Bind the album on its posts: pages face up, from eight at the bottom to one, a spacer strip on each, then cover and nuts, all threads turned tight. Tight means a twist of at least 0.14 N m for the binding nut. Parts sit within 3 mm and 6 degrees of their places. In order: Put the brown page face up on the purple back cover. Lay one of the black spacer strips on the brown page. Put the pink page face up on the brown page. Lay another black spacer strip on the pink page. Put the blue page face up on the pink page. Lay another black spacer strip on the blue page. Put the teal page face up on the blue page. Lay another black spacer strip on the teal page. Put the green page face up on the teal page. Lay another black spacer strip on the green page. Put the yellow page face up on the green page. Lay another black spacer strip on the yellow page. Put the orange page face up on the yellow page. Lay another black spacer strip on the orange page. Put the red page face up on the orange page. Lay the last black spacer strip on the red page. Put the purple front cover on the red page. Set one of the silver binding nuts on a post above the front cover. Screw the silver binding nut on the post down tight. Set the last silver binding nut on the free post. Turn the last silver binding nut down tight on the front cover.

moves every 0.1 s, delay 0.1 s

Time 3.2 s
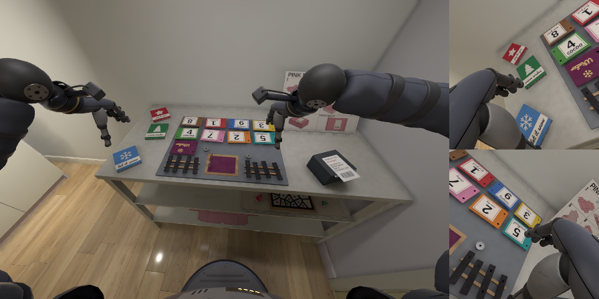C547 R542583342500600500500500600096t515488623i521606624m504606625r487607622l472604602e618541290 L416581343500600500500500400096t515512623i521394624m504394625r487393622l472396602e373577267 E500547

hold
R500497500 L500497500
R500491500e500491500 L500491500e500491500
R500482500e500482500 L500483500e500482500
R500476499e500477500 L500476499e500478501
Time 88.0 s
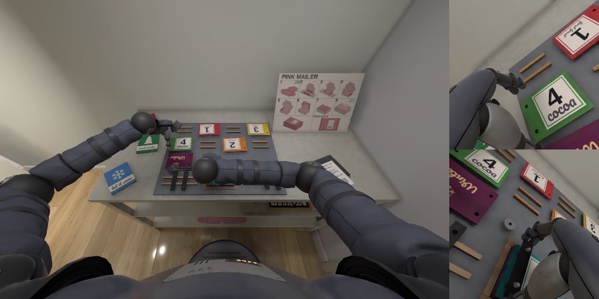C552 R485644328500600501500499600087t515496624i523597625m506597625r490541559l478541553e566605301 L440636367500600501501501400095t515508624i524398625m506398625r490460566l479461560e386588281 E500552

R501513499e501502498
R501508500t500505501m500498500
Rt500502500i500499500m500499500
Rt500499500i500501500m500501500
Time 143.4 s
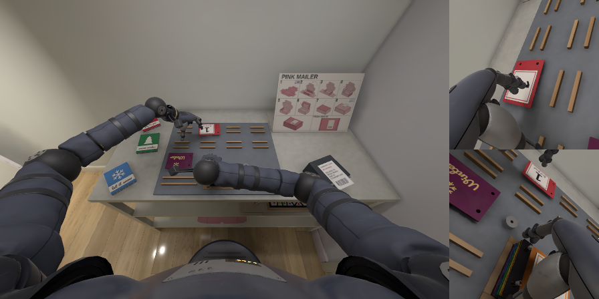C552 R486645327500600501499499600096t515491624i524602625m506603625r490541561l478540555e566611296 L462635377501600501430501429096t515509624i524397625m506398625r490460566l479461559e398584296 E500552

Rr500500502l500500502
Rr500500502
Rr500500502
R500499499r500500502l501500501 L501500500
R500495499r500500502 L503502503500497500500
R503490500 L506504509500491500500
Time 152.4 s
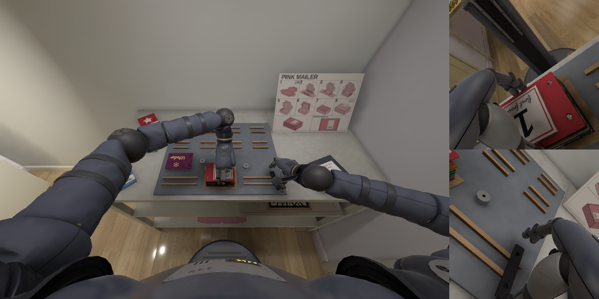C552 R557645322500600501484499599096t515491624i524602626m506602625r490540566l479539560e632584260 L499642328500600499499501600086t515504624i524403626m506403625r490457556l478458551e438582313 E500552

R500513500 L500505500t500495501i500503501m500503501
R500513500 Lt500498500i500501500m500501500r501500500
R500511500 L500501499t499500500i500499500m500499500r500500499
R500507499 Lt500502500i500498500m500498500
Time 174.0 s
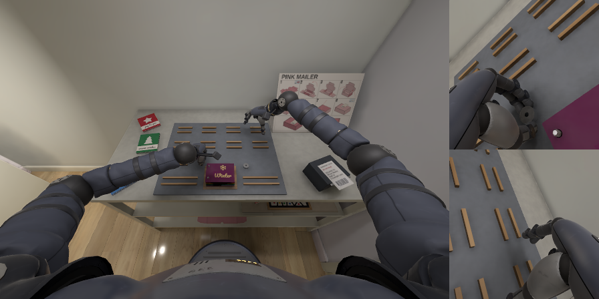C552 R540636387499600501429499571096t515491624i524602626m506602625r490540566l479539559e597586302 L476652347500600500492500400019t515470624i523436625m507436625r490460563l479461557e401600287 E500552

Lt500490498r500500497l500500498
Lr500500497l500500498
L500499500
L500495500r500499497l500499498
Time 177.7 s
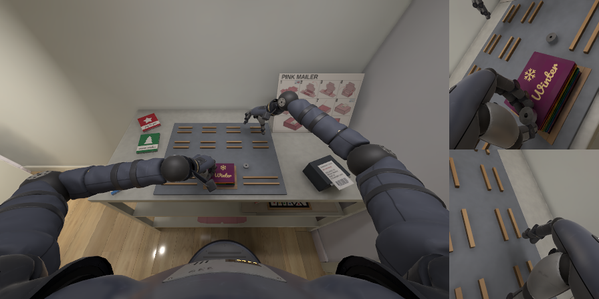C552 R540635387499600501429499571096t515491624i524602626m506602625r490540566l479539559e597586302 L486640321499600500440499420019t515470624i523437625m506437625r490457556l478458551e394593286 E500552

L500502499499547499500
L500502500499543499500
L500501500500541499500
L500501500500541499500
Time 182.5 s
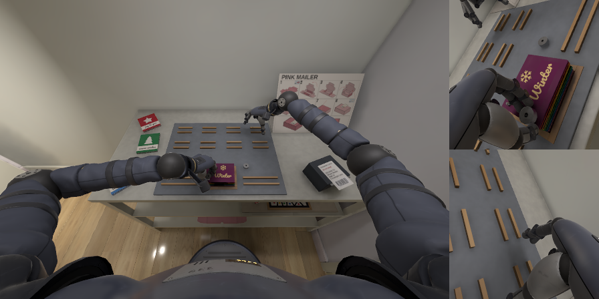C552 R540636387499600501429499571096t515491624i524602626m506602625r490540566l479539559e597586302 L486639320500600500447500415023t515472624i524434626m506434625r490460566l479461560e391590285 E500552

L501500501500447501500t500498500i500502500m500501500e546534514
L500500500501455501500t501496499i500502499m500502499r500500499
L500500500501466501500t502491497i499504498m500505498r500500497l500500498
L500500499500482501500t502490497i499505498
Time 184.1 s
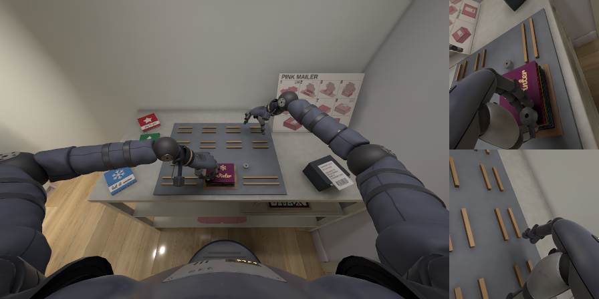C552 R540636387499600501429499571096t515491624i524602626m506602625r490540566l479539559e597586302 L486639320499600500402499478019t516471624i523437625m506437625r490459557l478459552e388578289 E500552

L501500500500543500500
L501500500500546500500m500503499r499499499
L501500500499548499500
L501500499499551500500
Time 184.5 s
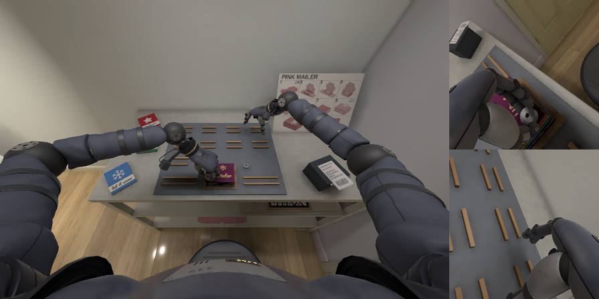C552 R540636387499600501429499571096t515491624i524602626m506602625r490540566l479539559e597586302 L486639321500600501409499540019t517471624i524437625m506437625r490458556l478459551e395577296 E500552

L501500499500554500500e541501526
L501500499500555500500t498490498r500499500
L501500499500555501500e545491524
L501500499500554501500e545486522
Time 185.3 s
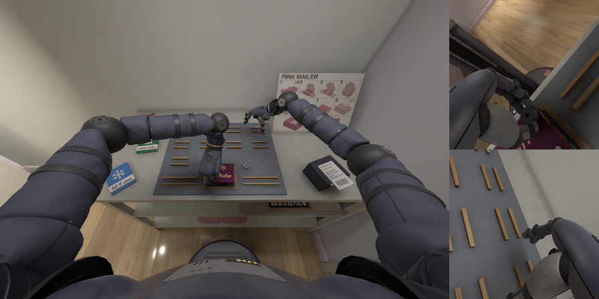C552 R540636387499600501429499571096t515491624i524602626m506602625r490540566l479539559e597586302 L486639320501600500541500591019t516470624i524436625m506437625r490457556l478459551e428573314 E500552

L500500499500545501500
L500500500500530501500
L500500500501516500500
L500500500501507500500
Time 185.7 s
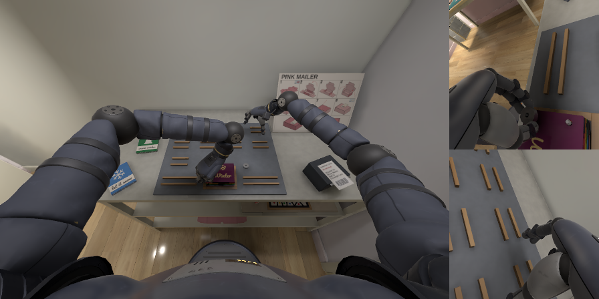C552 R540636387499600501429499571096t515491624i524602626m506602625r490540566l479539559e597586302 L486639320500600499583500556019t516470624i524436625m506436625r490457556l478459551e437567316 E500552

hold
hold
Lt498493498i500505499m500503499
L500500499500498500500t499498500i500502500m500501500
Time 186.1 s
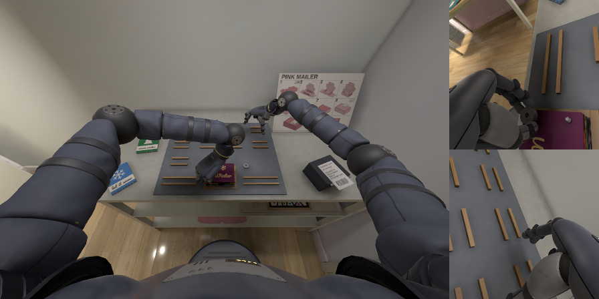C552 R540635387499600501429499571096t515491624i524602626m506602625r490540566l479539559e597586302 L486639320500600500585500553019t516470624i524436625m506436625r490457556l478459551e437567316 E500552

L500500499500490500500t500501500i500499500m500499500
L500500500500479500500t500502500i499498500m500498500e494502499
L500500500500465500500t500503500i499496500m500497500
L500500500500453500500t501504500i500496500m500496500
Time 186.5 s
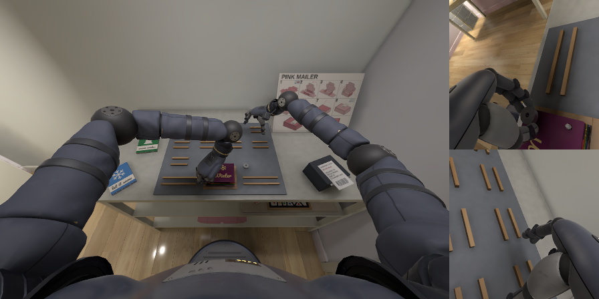C552 R540636387499600501429499571096t515491624i524602626m506602625r490540566l479539559e597586302 L486639320500600500571500571023t515472625i524434626m506434626r490457556l478459551e436568316 E500552

L499500500500448500500t500504500i500496500m500496500r500502503l500500503e471508493
L499500500500447500500i500498500r500501503l500501503
L499499500500446500500r500502507l501502506e461505488
L500500499500446499500r500500504l500501503
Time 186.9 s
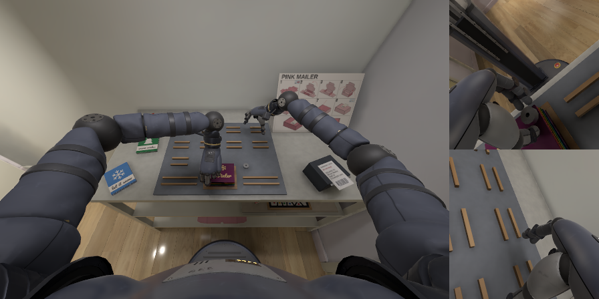C552 R540636387499600501429499571096t515491624i524602626m506602625r490540566l479539559e597586302 L486639320500600500502500600031t515476625i524430626m506430626r490458559l478459554e425571313 E500552

L500500500501447499500r500500502l500500503e455502481
L499500499500447500500r500500502l500500502
L499499499500446500500
L500499499501447499500r500500502e460494475
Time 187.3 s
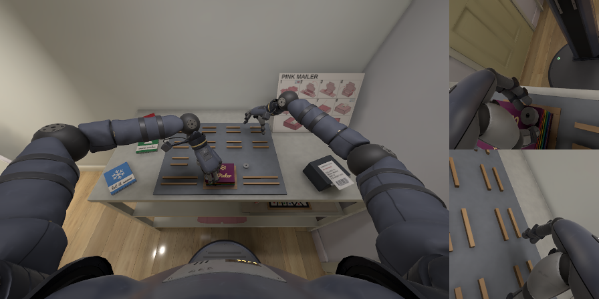C552 R540635387499600501429499571096t515491624i524602626m506602625r490540566l479539559e597586302 L486639320499600500430500571031t515476625i524430626m506430626r490459563l478460558e407572306 E500552

L500499500501452499500r500500502l501500501
L500500499501457500500
L500500499500460500500r500501501
L500500499500462499500r500501501l500501501
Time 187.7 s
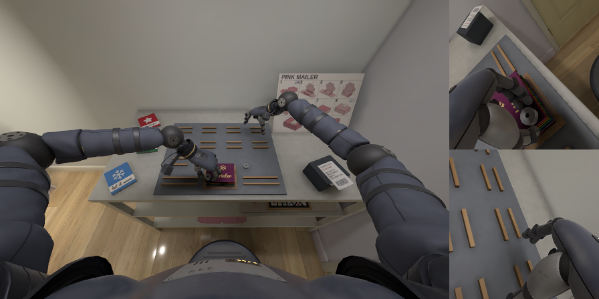C552 R540636387499600501429499571096t515491624i524602626m506602625r490540566l479539559e597586302 L486639321499600500400499509031t515476625i524430626m506430626r490459565l479460559e394570297 E500552

L500500499500464499500e488513485
L501500498500462500500e491536480
L500500499500458501500e498551478
L499499502501453500500t500495500i500506500m500506500
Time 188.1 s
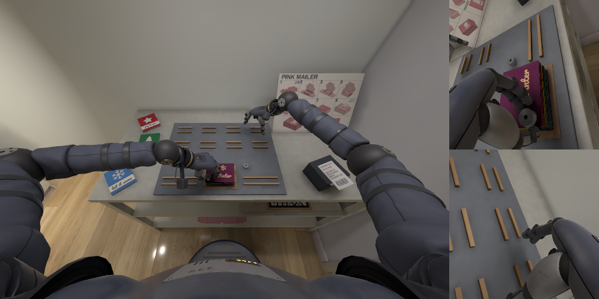C552 R540636387499600501429499571096t515491624i524602626m506602625r490540566l479539559e597586302 L486639320499600499411499455031t515476625i524430626m506430626r490460566l478461560e388575290 E500552

L499500502501449500500
L501500501501447500500t500495500i500506500m500506500
L501500501500446500500t500495500i500505500m500505500
L500499501500447501500t500499500i500501500m500501500
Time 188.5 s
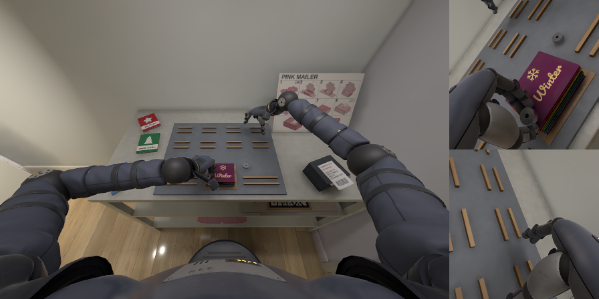C552 R540635387499600501429499571096t515491624i524602626m506602625r490540566l479539559e597586302 L486639320501600500465500406022t515472625i524436626m506435626r490460566l478461560e394593287 E500552

L500500500500454501500t501494498i500502499m500503498r500500499l501500499
L500500499500466501500t502489497i499504499m500504498r500500497l501500497
L500500499500482502500t502489497i499504499m500505498
L500500500500499502500t502489497i499505498m500506498r500500497l501500497
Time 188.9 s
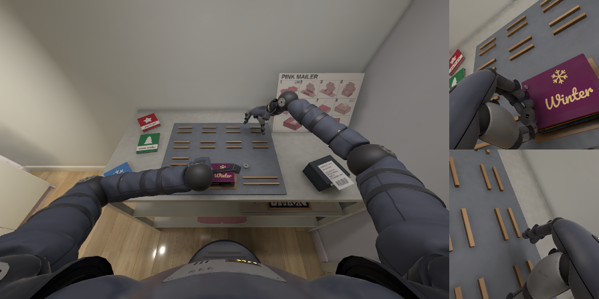C552 R540635387499600501429499571096t515491624i524602626m506602625r490540566l479539559e597586302 L486639320501600500523500403019t514471624i524437626m507436625r490460564l479461558e410606289 E500552

L500500500500520501500r500500497l501499497e481485501
L500500500499536500500
L500500500499546500500r500500497l500500498
L500500499500552500500r500500497l500500498e457465489
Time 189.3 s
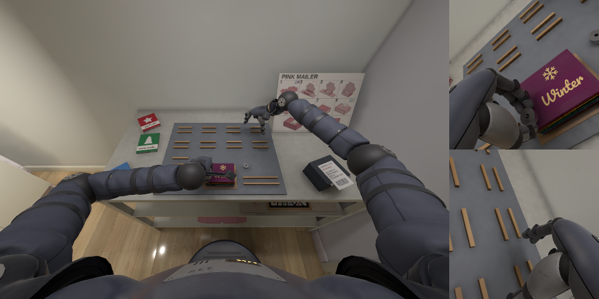C552 R540635387499600501429499571096t515491624i524602626m506602625r490540566l479539559e597586302 L486639320500600499489499401019t515471624i524437625m507437625r490460561l479460555e405601289 E500552

L500500499500554500500
L500500499499553500500
L500500499499548499500r500499498l500499498e484463504
L500500499499543499500
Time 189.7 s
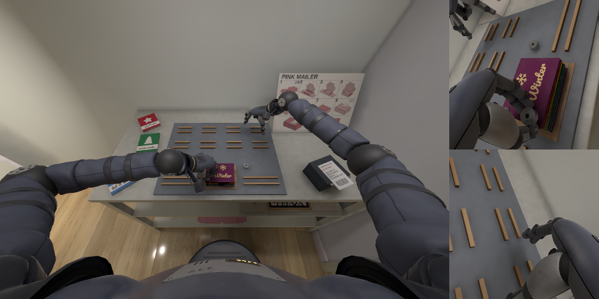C552 R540635387499600501429499571096t515491624i524602626m506602625r490540566l479539559e597586302 L486639320498600500422499437019t516471624i524437625m507437625r490460558l479460553e390587286 E500552

L500500499499540499500
L500500500500539499500r499499499l500499499
L500500500500540499500
L501500499500542500500
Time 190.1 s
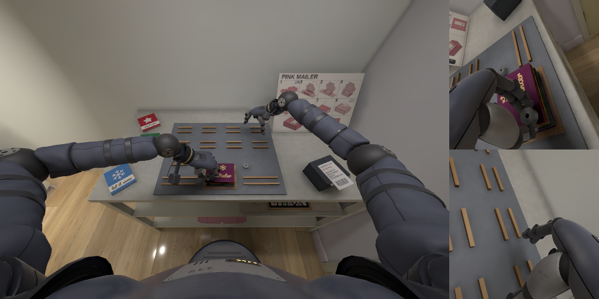C552 R540635387499600501429499571096t515491624i524602626m506602625r490540566l479539559e597586302 L486639320499600500400499491019t516471624i524437625m507437625r490459557l478459551e389576291 E500552

L501500499500545500500r500498499l500499500
L501500499499548500500
L500500499499551500500
L501500499500553500500e540500526
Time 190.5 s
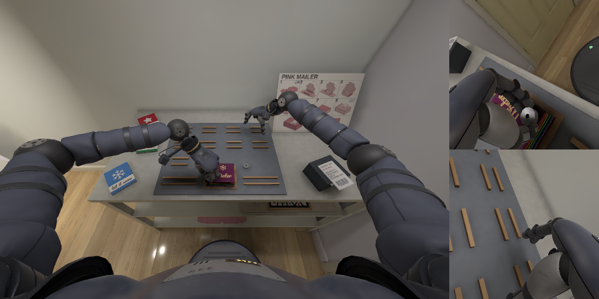C552 R540635387499600501429499571096t515491624i524602626m506602625r490540566l479539559e597586302 L486639320500600500417500555019t516471624i524437625m507437625r490457556l478458551e398577298 E500552

L501500499500554500500
L500500499500554500500e544495523
L501500499500554500500e544489521
L501500499500554500500
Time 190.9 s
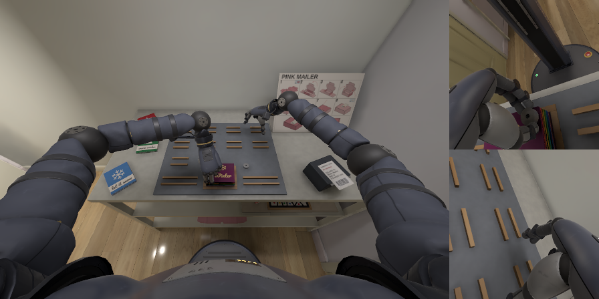C552 R540635387499600501429499571096t515491624i524602626m506602625r490540566l479539559e597586302 L486639320501600500481500598019t516471624i524437625m507438625r490457556l478458551e415576308 E500552

L500500500501554500500e537489513
L501500500501554501500e535479512
L501500500501553501500e532477510
L500500500501545501500
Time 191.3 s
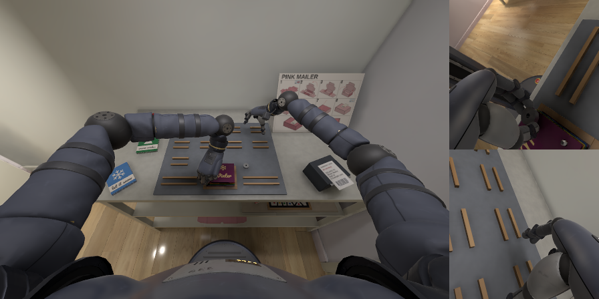C552 R540635387499600501429499571096t515491624i524602626m506602625r490540566l479539559e597586302 L486639320500600500556500583019t517471624i524437625m507438625r490457556l478458551e431570315 E500552

L500500500500531500500
L500500500500518500500t498489497i499506499
hold
L501500500501502500500
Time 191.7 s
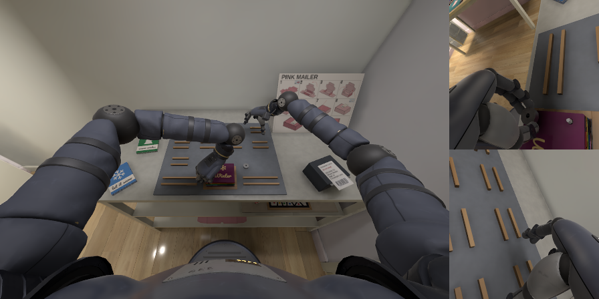C552 R540636387499600501429499571096t515491624i524602626m506602625r490540566l479539559e597586302 L486640320500600499584501554019t516471624i524437625m507437625r490457556l478458551e438567316 E500552

hold
hold
Lt499494499i500503499m500503499
L501500499500498500500t500499500i500501500m500501500
L500500499500490500500t500501500i500499500m500499500
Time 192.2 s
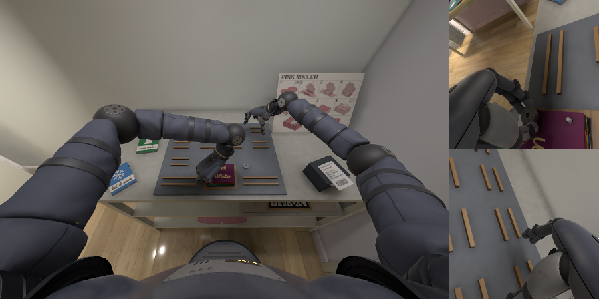C552 R540636387499600501429499571096t515491624i524602626m506602625r490540566l479539559e597586302 L486640320500600500584500553019t516471624i524436626m507437626r490457556l478458551e438567316 E500552

L500500500500479500500t500503500i499497500m500497500e493502499
L500500500501464499500t500504500i499496500m500496500
L500500500501453500500t500505500i500494500m500494500r500501502l500501501
L499500500500448500500t500502500r500502504l500502504e471509493
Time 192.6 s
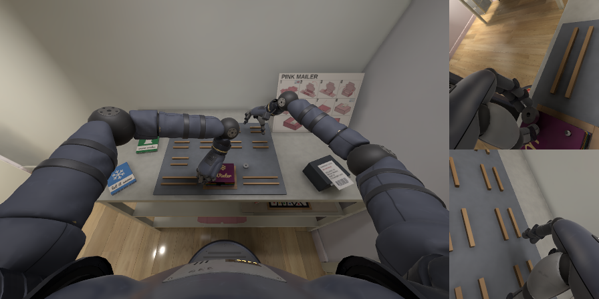C552 R540635387499600501429499571096t515491624i524602626m506602625r490540566l479539559e597586302 L486639320500600501557499582027t516474624i523433626m507433626r490457556l478458551e434568316 E500552

L499500500500447500500t499501500i500498500r500501503l501502506
L499500500500446499500r500501506l501501503e461505488
L499500499500446499500l500500502
L499500500500447500500r500500504l500500502
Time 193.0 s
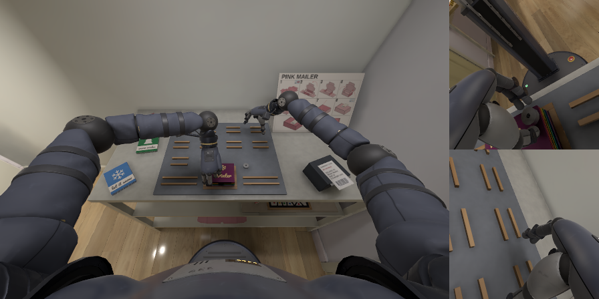C552 R540635387499600501429499571096t515491624i524602626m506602625r490540566l479539559e597586302 L486639320500600500481500598032t515476624i524429626m507430626r490459561l478460556e421571312 E500552

L499500500500447500500r500500502e457500479
L499500500500447499500r500500502
L500499500501447499500l501500501
L500500499501452500500r500500502l501500501e468491479
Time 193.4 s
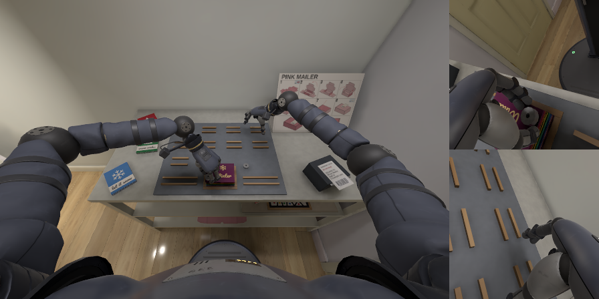C552 R540636387499600501429499571096t515491624i524602626m506602625r490540566l479539559e597586302 L486639320499600500417500556032t515476624i524430626m507430626r490459565l478460558e403572303 E500552

L500500499501456500500
L500500499501459500500l500501501
L500500498500462499500
L500500499500464499500e488515485
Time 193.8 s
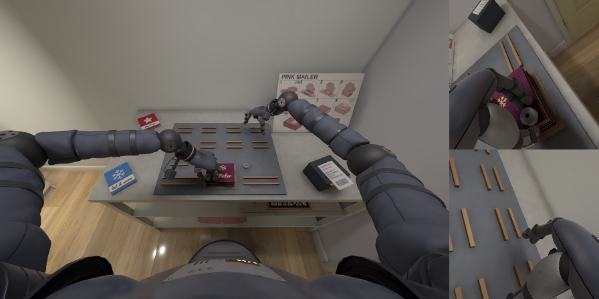C552 R540636387499600501429499571096t515491624i524602626m506602625r490540566l479539559e597586302 L486640320499600501400499495032t515476624i524430626m507430626r490459566l479461559e392568296 E500552

L501500499499463500500e491538480
L500500500500458500500e497552477
L499500501501453500500t500495500i500506500m499506500
L499500501501449500500
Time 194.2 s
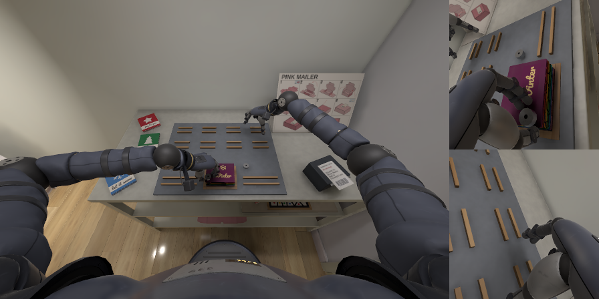C552 R540635387499600501429499571096t515491624i524602626m506602625r490540566l479539559e597586302 L486639320500600499419499441032t515476624i523430626m507430626r490459566l478461559e388580288 E500552

L500499502501447500500t500495500i500507500m500506500
L501500501500446501500t500496500i500505500m500505500
L501500500500448501500t500499500i500502499m500501499
L500500500500455501500t501495499i500503499m500502499r500500499
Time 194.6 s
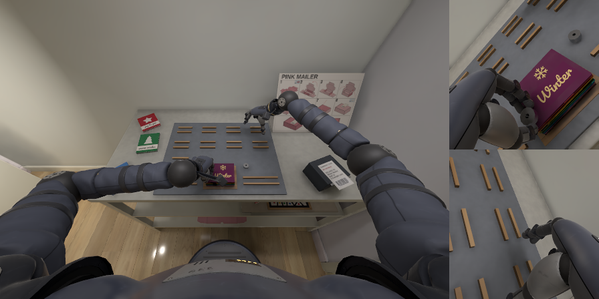C552 R540635387499600501429499571096t515491624i524602626m506602625r490540566l479539559e597586302 L486639320501600499484500401021t514472625i524437626m506436626r490459566l478461559e398597288 E500552

L500500500500465501500t502490497i499504498m500504497r500500497l501499498
L500500500500482502500m500505498
L500500500500500502500t502489497i499506498m500506498r500500497l501499497
L500500500500520501500t502491498i499505499m500505499r500500497e481486500
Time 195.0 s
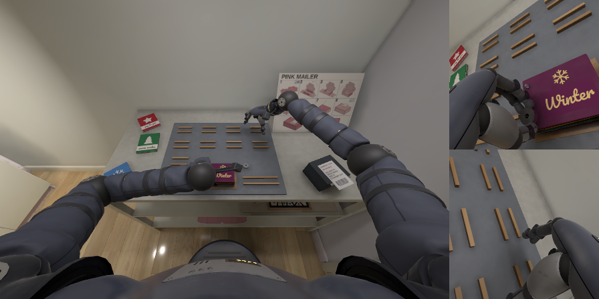C552 R540635387499600501429499571096t515491624i524602626m506602625r490540566l479539559e597586302 L486639320500600500524500403019t514471624i524437625m506437625r490459564l479460557e412606290 E500552

L500500500500535500500t502493498i500504499m500503499r500500497l500500498
L500500499500546500500r500500497l500500498
L500500499500552500500t500491498m500503499r500500497l500500498e457465489
L501500499499554500500t500490498i499505499l500499498
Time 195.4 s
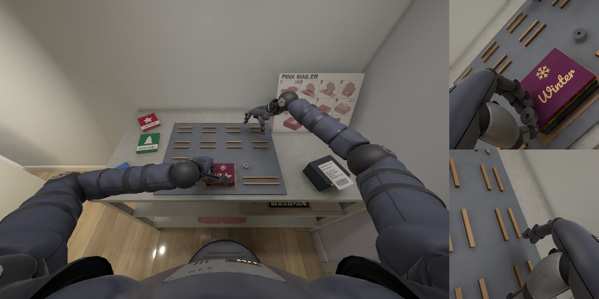C552 R540635387499600501429499571096t515491624i524602626m506602625r490540566l479539559e597586302 L486639320499600500470500405019t516471624i524437625m506437625r490459560l479460555e400598288 E500552

L501501499499553499500t500490498m500504499r500499497l500499498
L500500499499548499500i499506499l500499498e483462504
L500500499499542499500l500499498
L500500500500539499500m500505498r499499499
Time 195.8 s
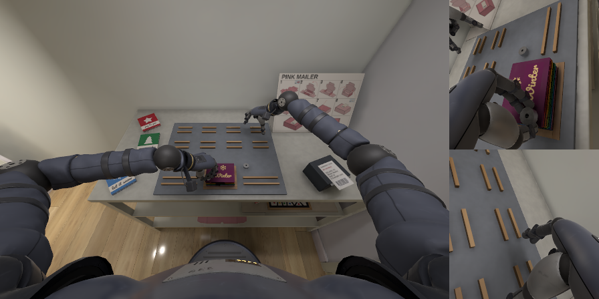C552 R540635387499600501429499571096t515491624i524602626m506602625r490540566l479539559e597586302 L486639320499600500413499450019t516470624i524437626m506437625r490459557l478459552e389583287 E500552

L500500500500539499500t500492498i499505499m500504499
L500501500500539500500t500493498i499504499m500503499
L501500499500541500500r500499500
L501500499499544500500t499492498i499505498
